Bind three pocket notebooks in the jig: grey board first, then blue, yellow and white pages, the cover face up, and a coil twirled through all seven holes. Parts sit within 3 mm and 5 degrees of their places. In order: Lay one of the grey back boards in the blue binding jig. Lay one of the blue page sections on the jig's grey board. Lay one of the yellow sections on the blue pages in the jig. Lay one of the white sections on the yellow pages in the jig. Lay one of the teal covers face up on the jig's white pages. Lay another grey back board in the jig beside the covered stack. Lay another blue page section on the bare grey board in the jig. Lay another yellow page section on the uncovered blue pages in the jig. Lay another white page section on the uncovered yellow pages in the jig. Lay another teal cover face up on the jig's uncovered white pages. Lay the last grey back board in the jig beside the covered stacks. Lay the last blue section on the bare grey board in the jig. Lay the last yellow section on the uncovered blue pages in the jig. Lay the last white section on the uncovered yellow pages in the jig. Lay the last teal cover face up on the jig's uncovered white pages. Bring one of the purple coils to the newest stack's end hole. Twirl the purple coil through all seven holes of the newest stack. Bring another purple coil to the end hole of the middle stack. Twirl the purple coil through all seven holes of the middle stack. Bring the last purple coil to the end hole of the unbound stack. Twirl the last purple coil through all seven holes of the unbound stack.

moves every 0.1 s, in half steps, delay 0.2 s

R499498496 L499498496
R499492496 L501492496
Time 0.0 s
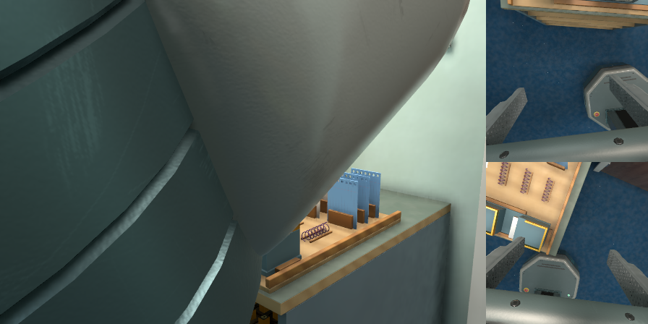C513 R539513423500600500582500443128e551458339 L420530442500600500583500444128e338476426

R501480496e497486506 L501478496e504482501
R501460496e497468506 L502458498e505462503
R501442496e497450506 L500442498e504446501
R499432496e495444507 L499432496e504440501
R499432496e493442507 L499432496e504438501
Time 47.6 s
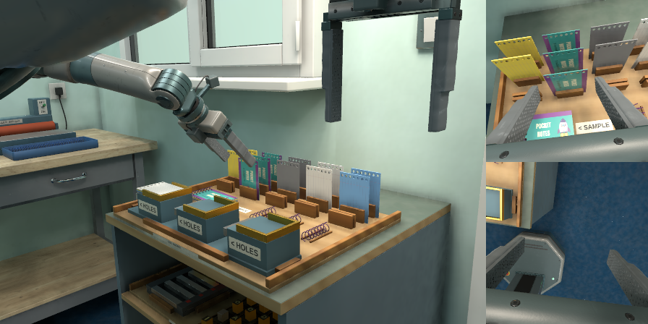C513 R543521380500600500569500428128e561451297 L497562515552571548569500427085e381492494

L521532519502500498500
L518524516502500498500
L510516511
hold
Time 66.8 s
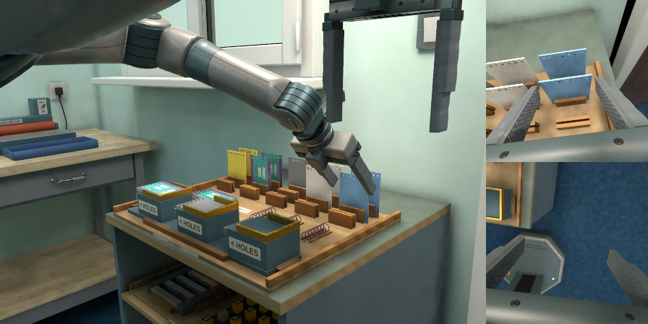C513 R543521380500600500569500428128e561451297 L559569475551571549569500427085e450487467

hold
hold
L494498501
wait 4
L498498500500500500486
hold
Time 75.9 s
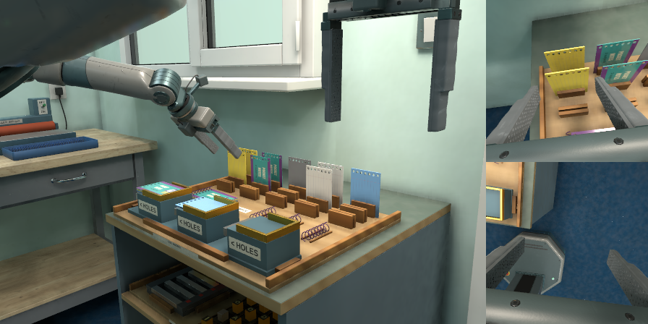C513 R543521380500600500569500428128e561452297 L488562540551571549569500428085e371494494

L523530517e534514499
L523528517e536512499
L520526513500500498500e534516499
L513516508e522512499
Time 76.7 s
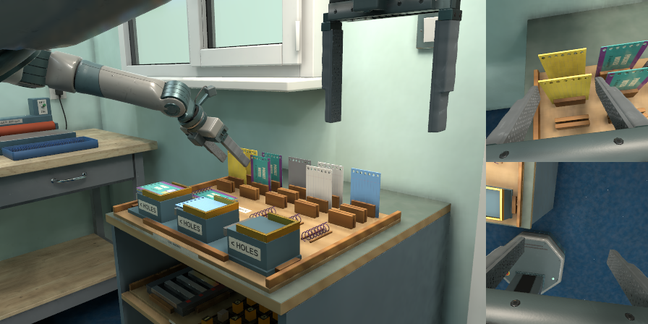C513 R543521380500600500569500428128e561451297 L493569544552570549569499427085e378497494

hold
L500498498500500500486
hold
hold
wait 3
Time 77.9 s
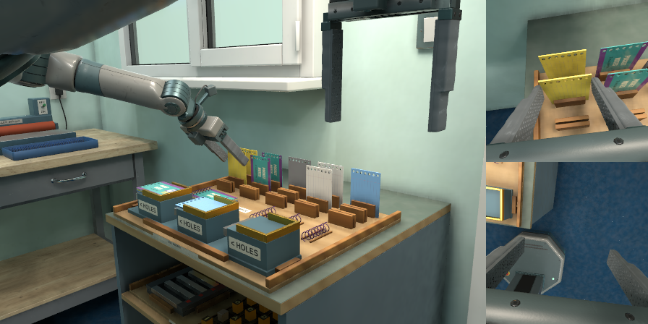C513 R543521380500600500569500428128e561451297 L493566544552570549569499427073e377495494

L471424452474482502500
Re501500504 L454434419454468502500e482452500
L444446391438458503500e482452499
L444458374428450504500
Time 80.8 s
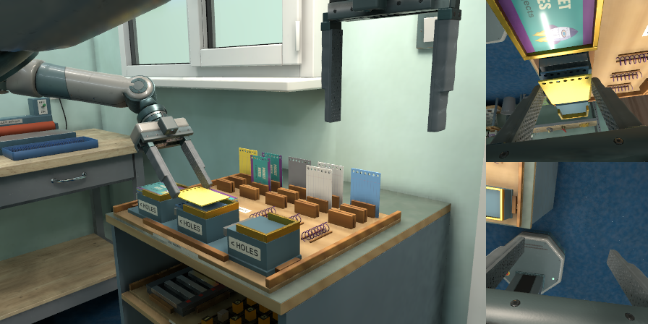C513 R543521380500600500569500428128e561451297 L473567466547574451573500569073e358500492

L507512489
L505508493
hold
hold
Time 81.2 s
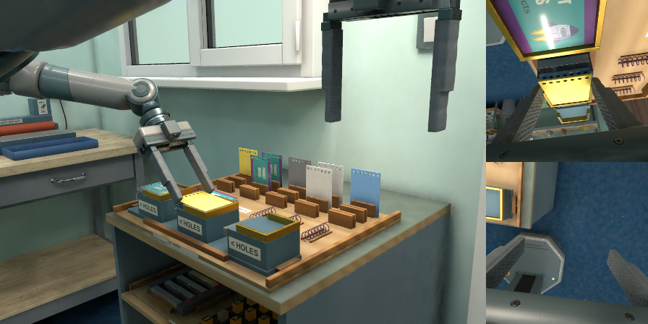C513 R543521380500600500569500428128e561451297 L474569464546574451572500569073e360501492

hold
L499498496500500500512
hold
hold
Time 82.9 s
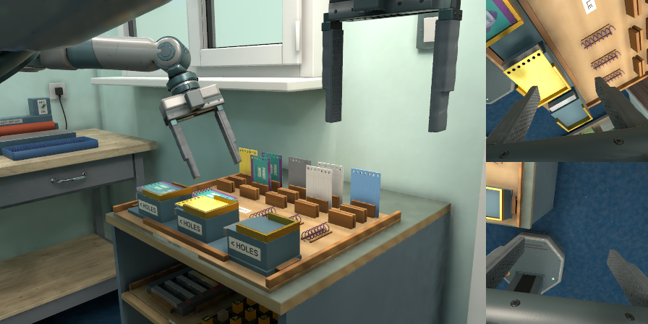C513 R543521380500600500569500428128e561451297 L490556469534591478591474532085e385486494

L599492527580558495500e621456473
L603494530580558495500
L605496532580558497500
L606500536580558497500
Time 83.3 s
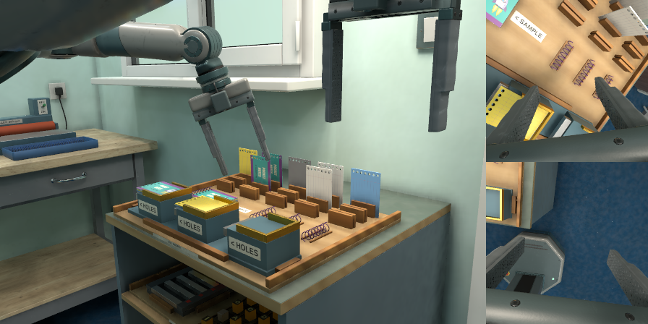C513 R543521380500600500569500428128e561451297 L505555474533594508594468488085e404479490

L606506538578558495500
L609514541578556495500e586510466
L605520544572554496500e578518467
L586528540554540497500e563530473
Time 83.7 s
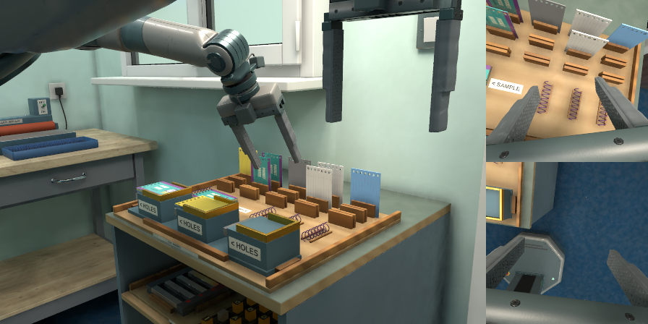C513 R543521380500600500569500428128e561451297 L523555480541584535583482447085e419478485

L564534536532524498500e542534482
L534528524
L514516514
hold
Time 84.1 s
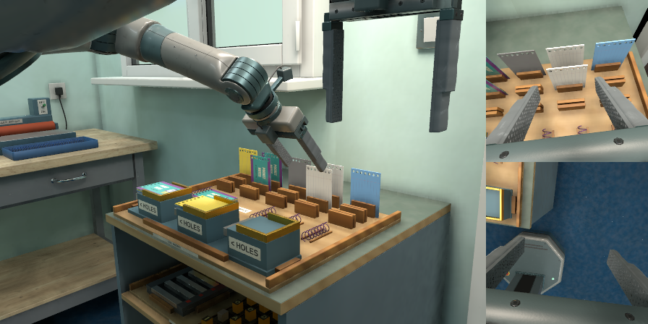C513 R543521380500600500569500428128e561451297 L537560486551572548569499428085e428482482

hold
hold
hold
hold
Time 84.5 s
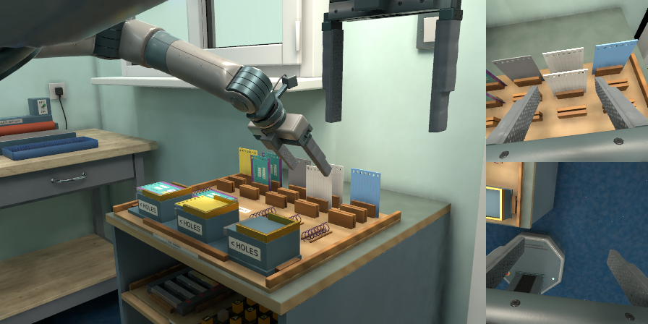C513 R543521380500600500569500428128e561451297 L538561487551571548569499427085e428483481

hold
L496498501
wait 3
L503506504502500500500
L507516509
L516526516
L519530520
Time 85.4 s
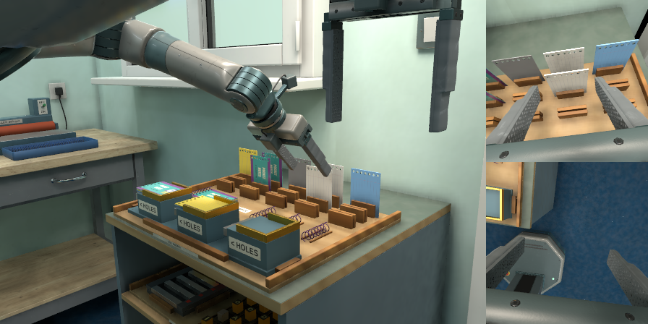C513 R543521380500600500569500428128e561451297 L538562488551571548569500428085e429484481

L521530517
L516526514
L509514509
L505506505
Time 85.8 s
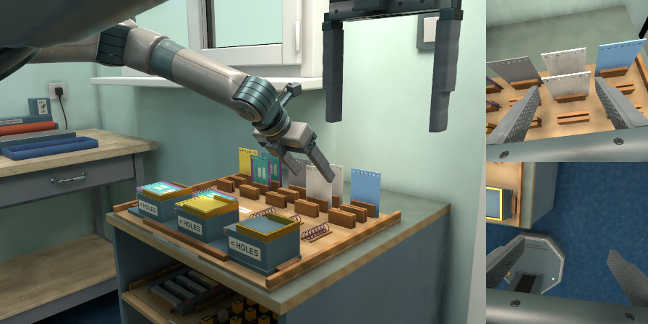C513 R543521380500600500569500428128e561451297 L541567491551571549569500428085e431488480

hold
hold
hold
L496498499502500500486
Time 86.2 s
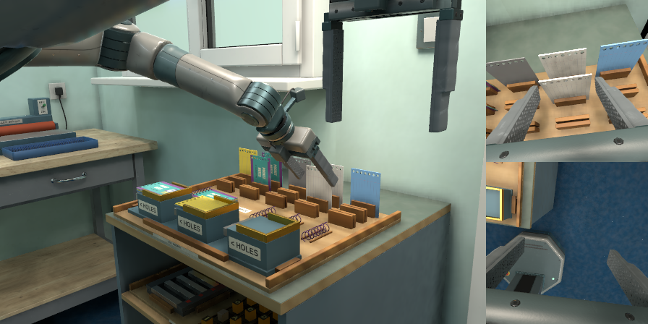C513 R543521380500600500569500428128e561451297 L543569492551571549569500428085e432489480

hold
hold
L498498500500500500500
L498494500
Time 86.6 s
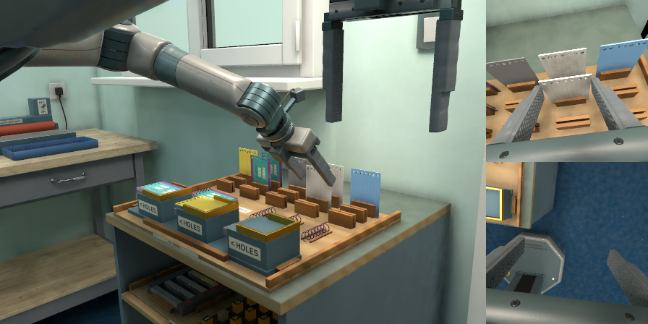C513 R543521380500600500569500428128e561451297 L542568492552570549569500428073e432489480

L498478500e502482498
L498456500
L496434499
L491420493496496501500
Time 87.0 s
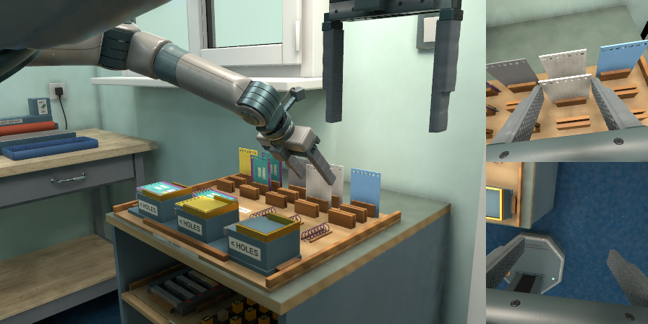C513 R543521380500600500569500428128e561451297 L543566492552570549569500427073e432487480

L466422476480486501500e481446507
L440430460462474501500
L413440443444462502500
L394454434434452503500
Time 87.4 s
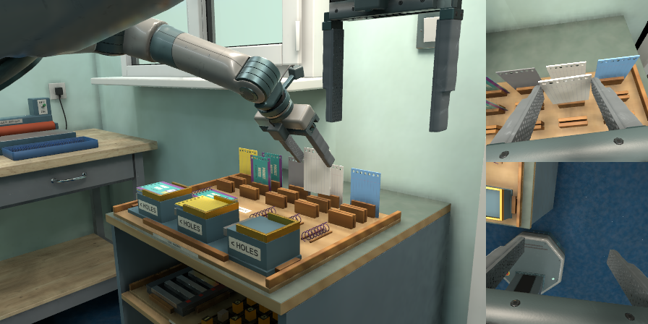C513 R543521380500600500569500428128e561451297 L539554489549574546573494432073e428478481

L386466437426448502500e427482530
L385480443422446503500
L388490453420444503500
L391496459420444505500
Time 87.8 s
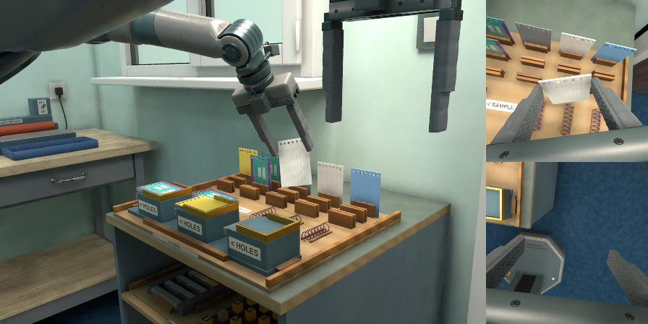C513 R543521380500600500569500428128e561451297 L522548479538588527588474460073e416474486

L392504465420444505500
L393510468420444503500
L391518471420444503500
L391524475420444503500e374564522
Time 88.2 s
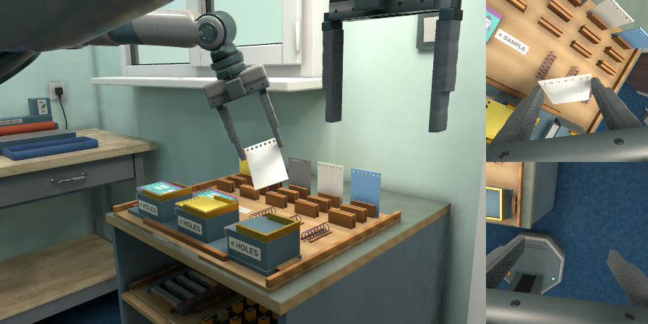C513 R543521380500600500569500428128e561451297 L506549473533594497594467502073e399479491

Re501504506 L390532477420444503500e366566512
L392540479420444503500e363566505
L392554479424448503500
L396562480430452502500
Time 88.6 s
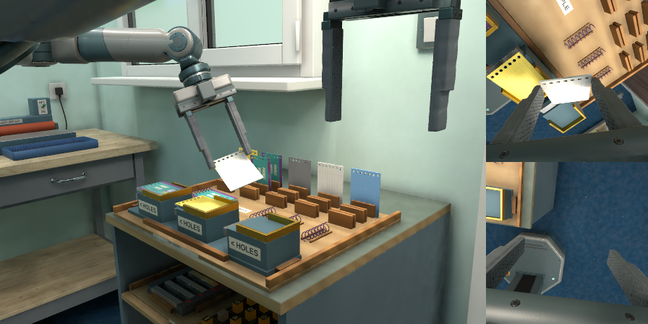C513 R543521380500600500569500428128e561451297 L488554469538587468587478543073e378489494

L413562482446462501500
L436554487464474501500
L462534491480486501500
hold
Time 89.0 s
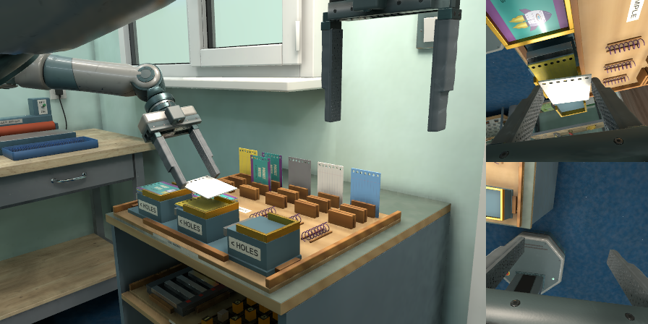C513 R543521380500600500569500428128e561451297 L474564467547573451574497567073e358499492

hold
hold
hold
hold
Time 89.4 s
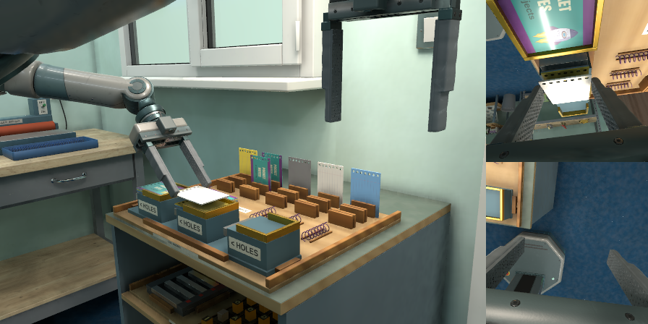C513 R543521380500600500569500428128e561451297 L472566466548571449573500569073e356501491

hold
hold
L501496496
hold
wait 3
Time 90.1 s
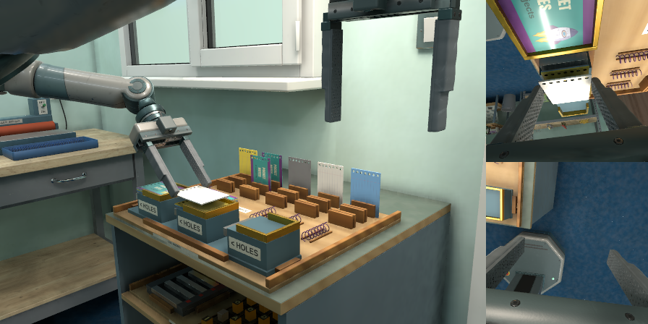C513 R543521380500600500569500428128e561451297 L472566466548571449573500569073e356501491

L500502498503500504500
L502504498505500507500
L505508493
L507510489
L508512487
L508512487
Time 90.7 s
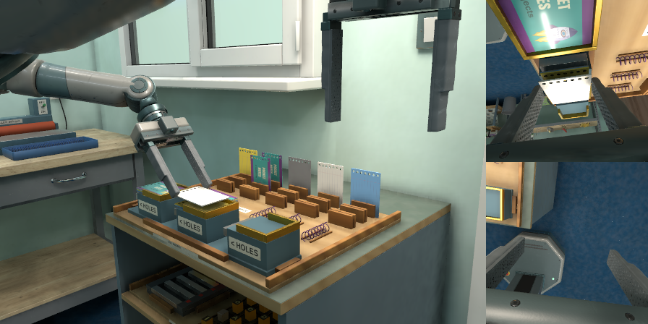C513 R543521380500600500569500428128e561451297 L473567466546573450573501569073e358500492

L507510489
L505508491
hold
hold
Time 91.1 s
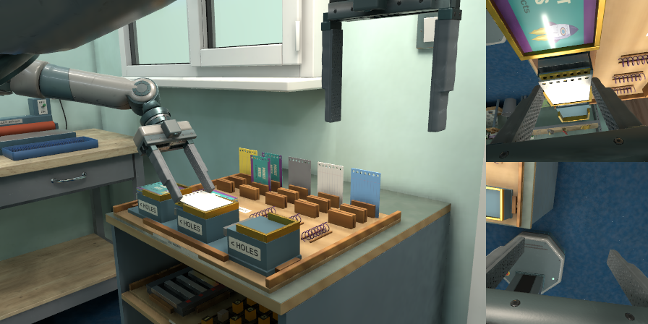C513 R543521380500600500569500428128e561451297 L474569464546574451573501569073e360501492

hold
L500498498
hold
hold
L500498498500500500512
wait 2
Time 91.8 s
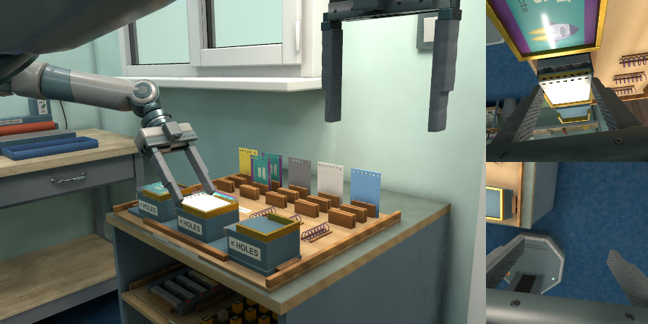C513 R543521380500600500569500428128e561451297 L474569464546574451573501569073e360501492

hold
L498486500
L494466503
L496440515510506499500
L500420530522516499500
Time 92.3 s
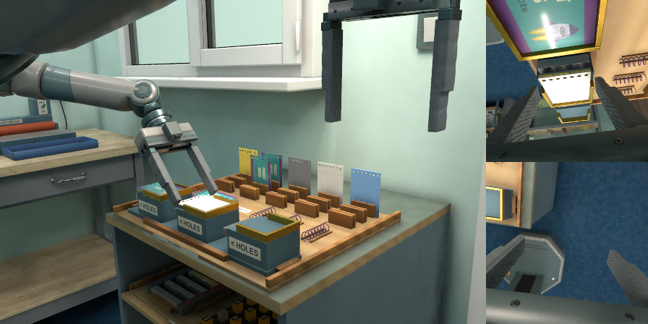C513 R543521380500600500569500428128e561451297 L474569464546574450573501569085e360501492

L509422549540530498500e538444509
L521444566558542498500
L529470575570552498500
L535486578576556497500
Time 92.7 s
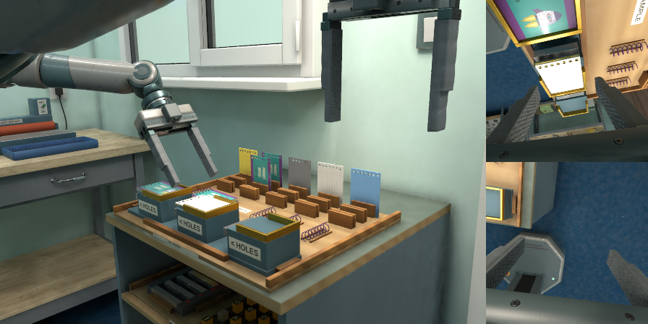C513 R543521380500600500569500428128e561451297 L475558469542580456579491561085e363493493

L535492580578558497500
L538492582580558497500
L538492584580558497500e555466500
L542492585580556497500e550468499
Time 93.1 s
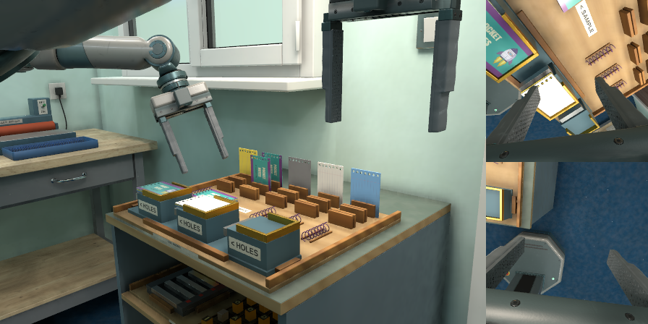C513 R543521380500600500569500428128e561451297 L480555482533592481592472526085e373487494

L546494586578556497500
L549496588578556497500
L553500590578558497500
L555504589580558497500
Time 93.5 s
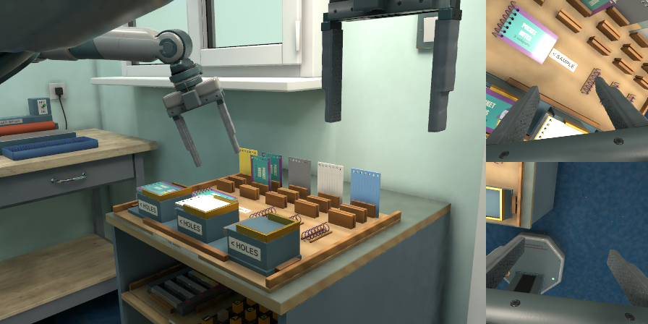C513 R543521380500600500569500428128e561451297 L487555496533594512593469482085e380483494

L559510591580558495500e526518500
Re503504504 L563518592578556495500e524526501
L560526583566548497500
L552534566544532498500
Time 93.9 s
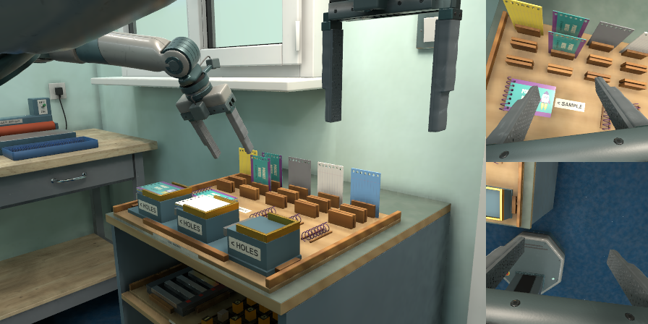C513 R543521380500600500569500428128e561450297 L496556511543582538581485443085e384485494

L538530541
L519520522510506499500
hold
hold
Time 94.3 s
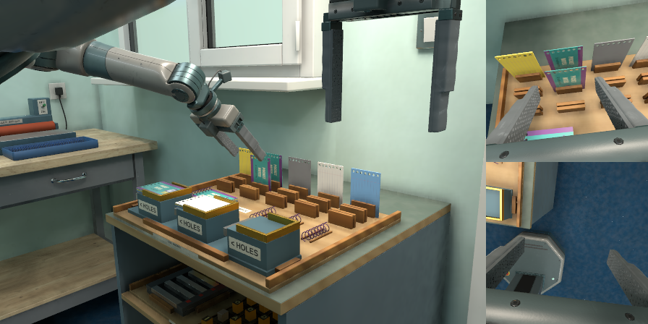C513 R543521380500600500569500428128e561451297 L504560521551571548569500428085e388489494

hold
hold
L507506505500500498500
L514514510
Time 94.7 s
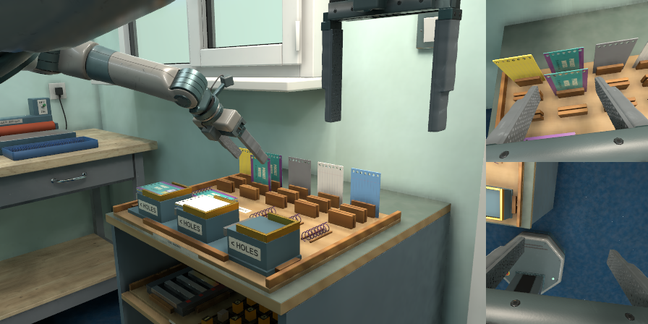C513 R543521380500600500569500428128e561451297 L504561522551570549569501427085e388490494

L518524516
L523528517500500498500
L521530519
L518526516
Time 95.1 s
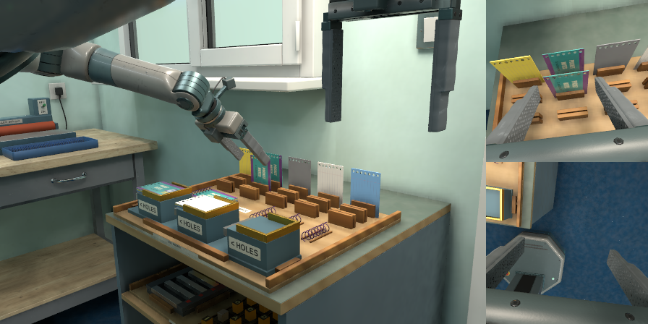C513 R543521380500600500569500428128e561451297 L507564524552570549569500427085e391492493

L512516511
L505508503502500498500
hold
hold
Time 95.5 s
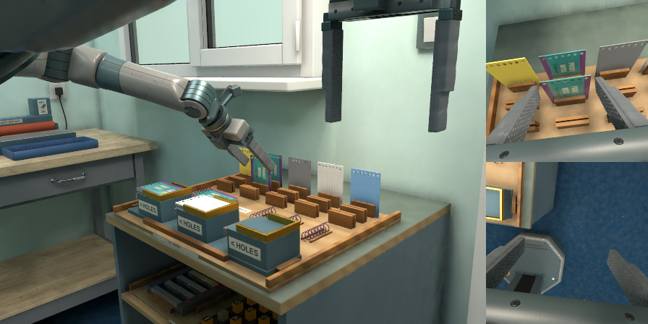C513 R543521380500600500569500428128e561451297 L510568527552570549569500427085e393495493

hold
hold
L500498498500500500486
hold
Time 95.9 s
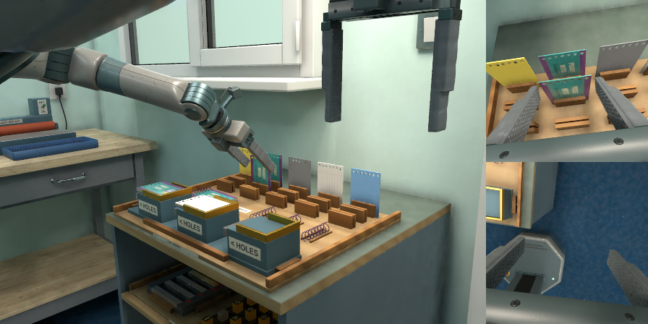C513 R543521380500600500569500428128e561451297 L510568527553569549569499427085e393495493

hold
hold
L498486500e504488499
Re501498506 L498468500e502476500
L498444498
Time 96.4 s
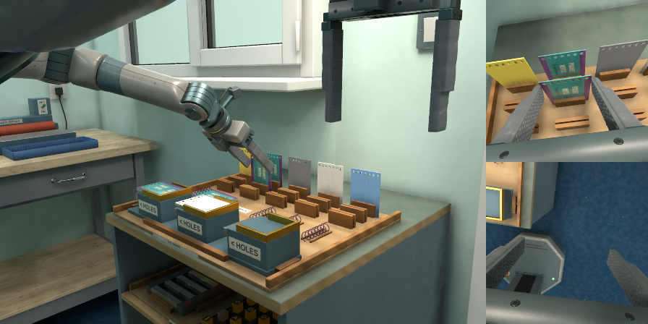C513 R543521380500600500569500428128e561451297 L510568527553569549569499427073e393495493

L497428496498500500500
L485420480488494500500
L466424456472482502500
L446434429454468502500e480450501
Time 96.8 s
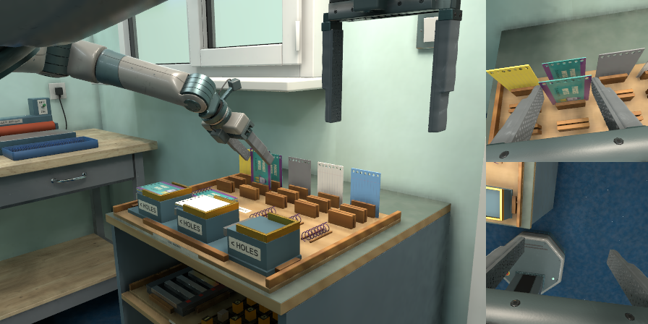C513 R543521380500600500569500428128e561451297 L510560527553570549569499427073e392489493

L430446407438456503500e472450500
L425460397428450504500
L429472393422448505500
L435484398420446505500
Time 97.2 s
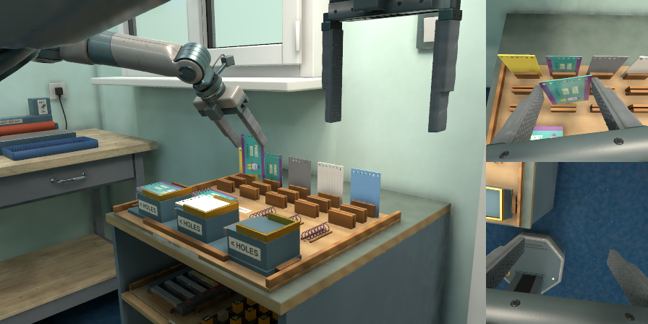C513 R543521380500600500569500428128e561451297 L502550516545581539580483443073e386481493

L442494401420446505500
L446502404420444505500
L451506406420444503500e466518503
L451512408420444503500
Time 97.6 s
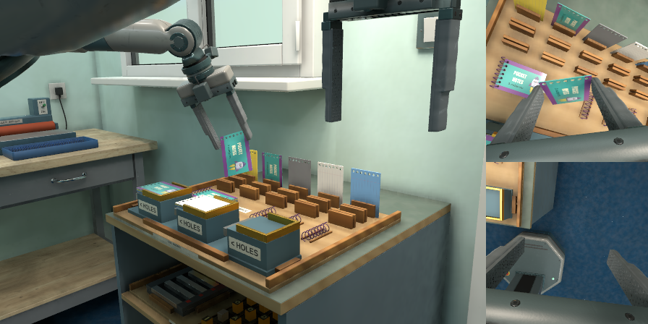C513 R543521380500600500569500428128e561451297 L491548498535593509593466485073e382481494

L451518410420444503500
L451526412420446503500
L452536416420446503500
L450548416422448503500
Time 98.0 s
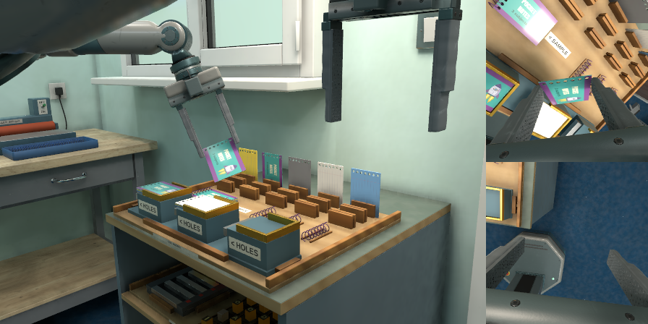C513 R543521380500600500569500428128e561451297 L484550486536592483592469523073e374486494

L448558418424448503500
L451564426434456503500
L460558443450466503500
L472544461470480500500
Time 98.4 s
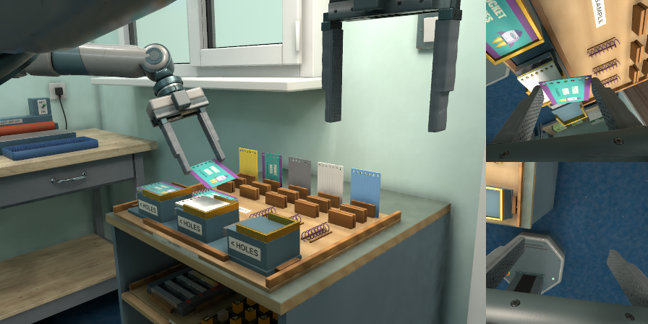C513 R543521380500600500569500428128e561451297 L477558472544579457580488559073e361496492

L485526478486490500500
L494510489
hold
hold
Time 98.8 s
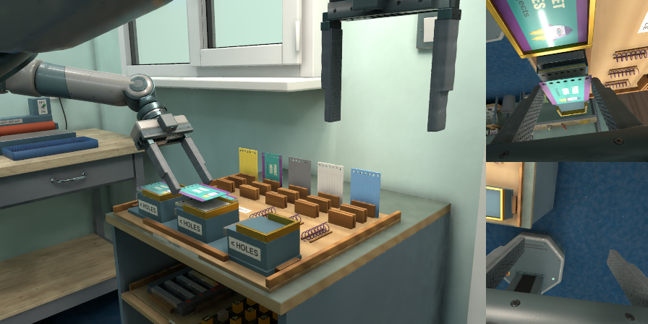C513 R543521380500600500569500428128e561451297 L472565466549571449572499569073e356501491

L500498498500500500500
hold
L499502496505500505500e515488504
L499504496507500509500
L501506492507500509500
L505508489
